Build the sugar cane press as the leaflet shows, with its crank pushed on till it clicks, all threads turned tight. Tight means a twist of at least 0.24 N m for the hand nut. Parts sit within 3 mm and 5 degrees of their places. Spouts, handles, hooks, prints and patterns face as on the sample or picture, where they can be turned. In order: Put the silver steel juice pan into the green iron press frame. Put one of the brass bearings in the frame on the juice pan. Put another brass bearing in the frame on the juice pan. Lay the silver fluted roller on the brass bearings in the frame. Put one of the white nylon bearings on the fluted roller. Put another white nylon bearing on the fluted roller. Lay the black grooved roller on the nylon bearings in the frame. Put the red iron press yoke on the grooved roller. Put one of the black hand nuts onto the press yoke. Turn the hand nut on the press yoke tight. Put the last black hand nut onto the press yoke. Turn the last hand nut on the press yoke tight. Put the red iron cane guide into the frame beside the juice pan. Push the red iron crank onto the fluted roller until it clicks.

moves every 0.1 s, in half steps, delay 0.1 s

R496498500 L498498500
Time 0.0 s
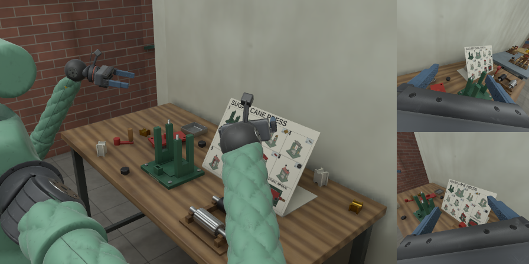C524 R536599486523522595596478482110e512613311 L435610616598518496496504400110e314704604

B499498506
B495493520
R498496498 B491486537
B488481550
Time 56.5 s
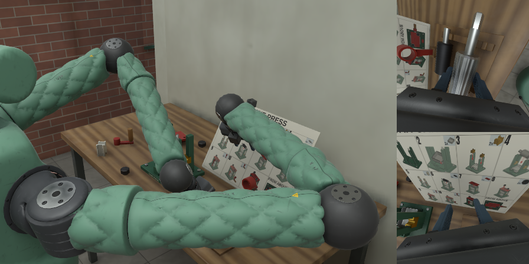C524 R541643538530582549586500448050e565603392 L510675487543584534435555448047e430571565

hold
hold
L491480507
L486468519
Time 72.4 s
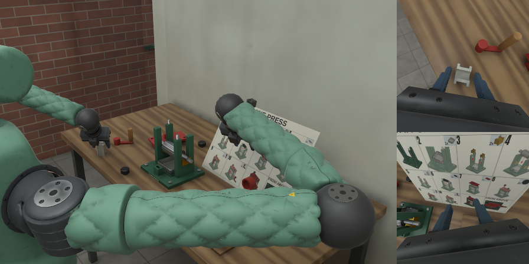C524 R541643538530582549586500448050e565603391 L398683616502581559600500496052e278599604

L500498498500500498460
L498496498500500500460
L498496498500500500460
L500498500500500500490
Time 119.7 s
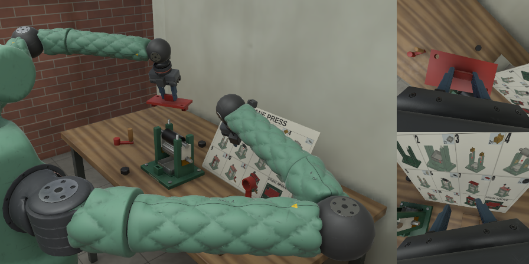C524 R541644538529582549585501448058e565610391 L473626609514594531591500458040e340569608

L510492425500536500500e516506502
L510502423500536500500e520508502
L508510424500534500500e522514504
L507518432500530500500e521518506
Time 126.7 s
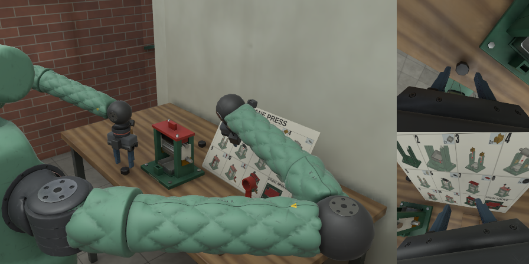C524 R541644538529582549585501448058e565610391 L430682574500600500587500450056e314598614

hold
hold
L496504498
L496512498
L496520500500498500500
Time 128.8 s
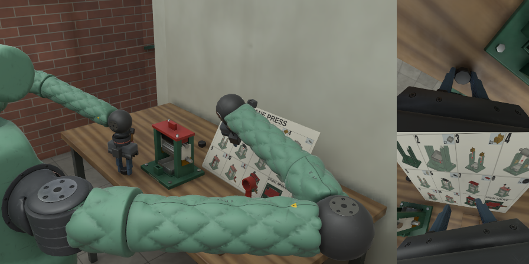C524 R541643538529582549585501448058e565610391 L430691574500600500588500452035e315602615

L496474500
L496466500
L498470498
L498478498
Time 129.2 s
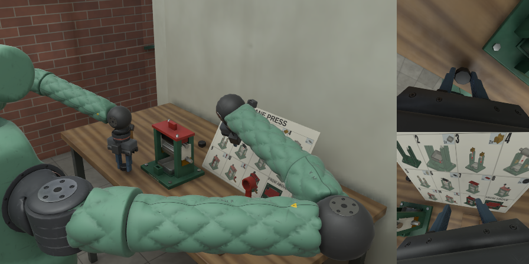C524 R541644538529582549585501448058e565610391 L429686574500600500588500452035e314600615

L498488500
hold
hold
hold
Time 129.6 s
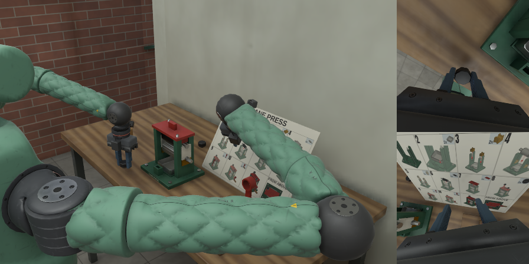C524 R541644538529582549585501448058e565610391 L430683574500600500588500452035e313599615

L504488496500496500500
L511476495500490500500
L521460494500482500500e528478501
L533444493500474500500e534470502
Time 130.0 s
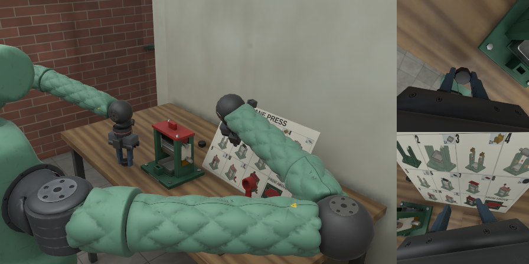C524 R541643538529582549585501448058e565610391 L431680574500600500590500456035e315597615

L541430492500468500500e542466501
L543428491500466500500e546466499
L543426489500464500500e547462497
L543426491498464500500e547462495
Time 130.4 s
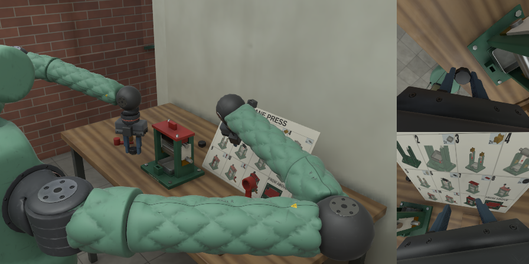C524 R541644538529582549585501448058e565610391 L441665572500600500598500480035e323589614

L547424491498464498500
L547426489500464498500
L550434487500464500500
L556438488500466500500
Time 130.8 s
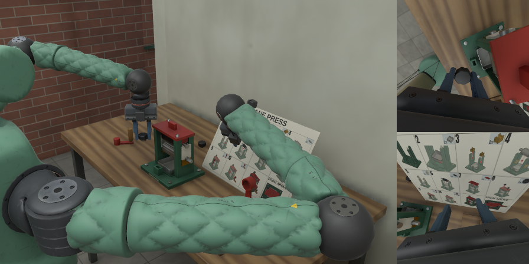C524 R541643538529582549585501448058e565610392 L452650569500600500600500508035e332580612

L562444487500466500500
L564452487500464500500e570466485
L568458487500464500500
L570464483500466498500
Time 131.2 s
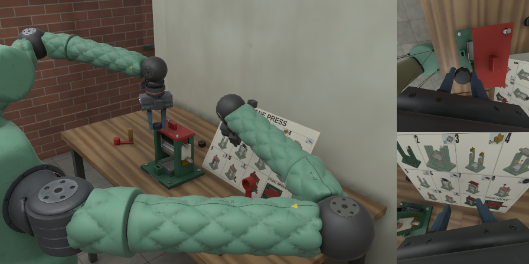C524 R541644538529582549585501448058e565610392 L466638566500600499594500535035e346571609

L564478485500468498500
L554488488500474498500
L537502494500482500500
L521514494500490500500
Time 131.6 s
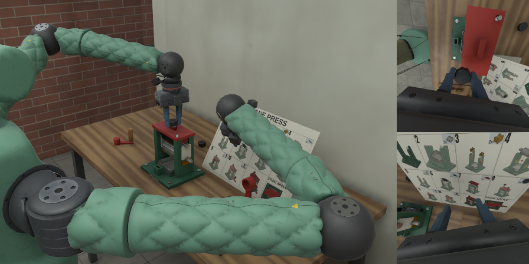C524 R541644538529582549585501448058e565610392 L480635563500600500584500554035e359566605

L508520497500496498500
L500520498
L498516500
L498510500
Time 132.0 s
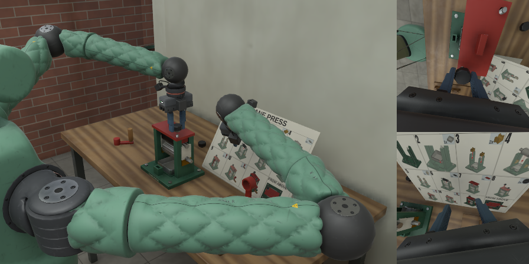C524 R541643538529582549585501448058e565610392 L482640563501600500582500557035e363568605

hold
hold
hold
L496498500
L496500498
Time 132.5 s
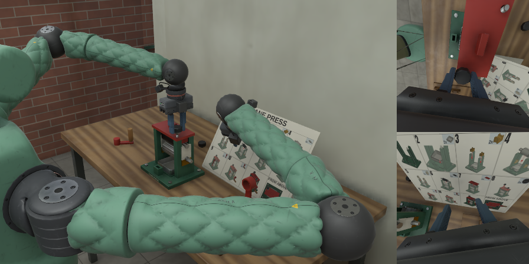C524 R541644537529582549585501448058e565610392 L483641563501600500582500557035e364568605

L496504498
L496506498
L496508500
L498508500
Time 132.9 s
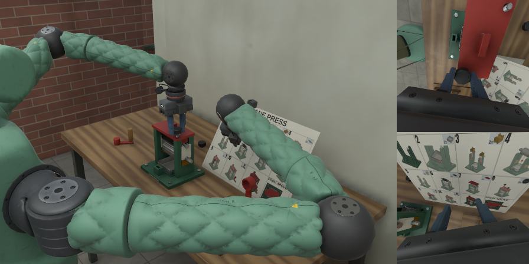C524 R541644538529582549585501448058e565610392 L482642562501600500582500557035e364569605

L496508500
L496496500
hold
hold
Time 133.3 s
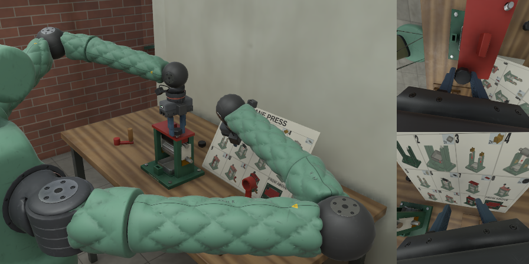C524 R541644538529582549585501448058e565610392 L482643562501600500582500557035e364570605

hold
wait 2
L496498500500504500500
L496498500500516500500
L496500500500534500500
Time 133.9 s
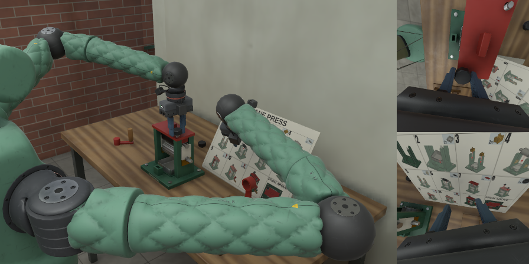C524 R541643538529582549585501448058e565610392 L482643562501600500583500556035e364570605

L496502500500552500500
L496500500500568500500
L496500500500574500500
L496500500500574500500
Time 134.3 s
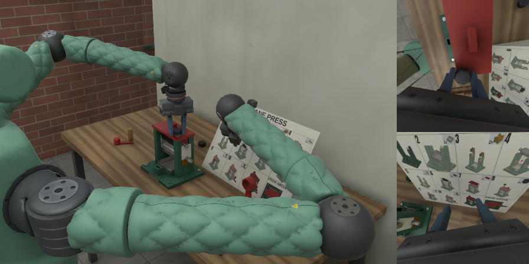C524 R541643538529582549585501448058e565610392 L482643562500600499598500522035e364574607

L496500500500574500500
L496500500500574500500
L496500500500574498500
L494500499500574498500
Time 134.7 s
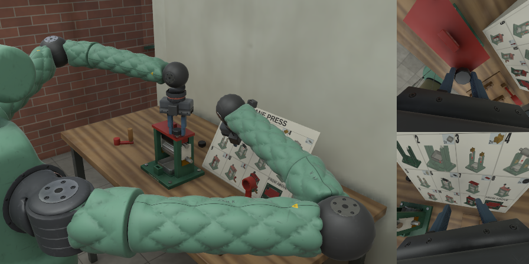C524 R541644538529582549585501448058e565610392 L483643562500600499594500467035e364579608

L494500499500574498500
L494500499500574498500
L494500499500574500500
L494500499500574500500
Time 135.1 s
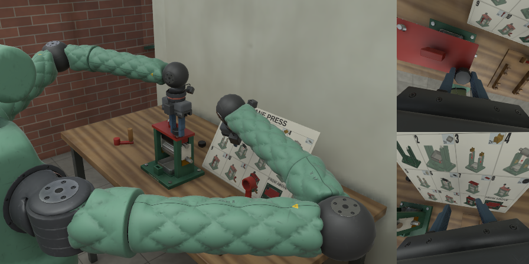C524 R541644538529582549585501448058e565610392 L483643562500600500563500422035e365584610

L494500499500574500500
L494500499500574500500
L494500501500574500500
L494500501500572500500
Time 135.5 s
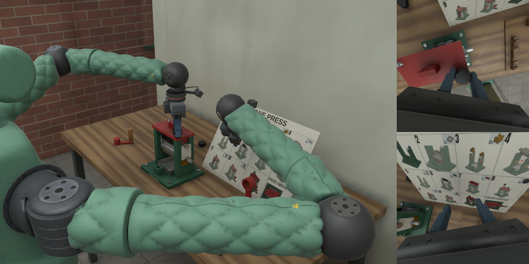C524 R541644538529582549585501448058e565610392 L483643562500600500511500401035e365588611

L494500501500574500500
L494500501500574500500
L494500501500574500500
L494500501500574500500
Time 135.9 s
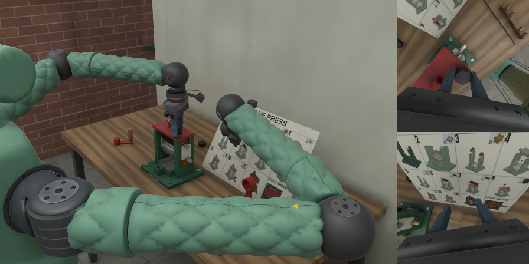C524 R541643537529582549585501448058e565610392 L483643562500600500458500409035e366592611

L494500501500574500500
L494500501500572498500
L494500501500572498500
L494500501500574500500
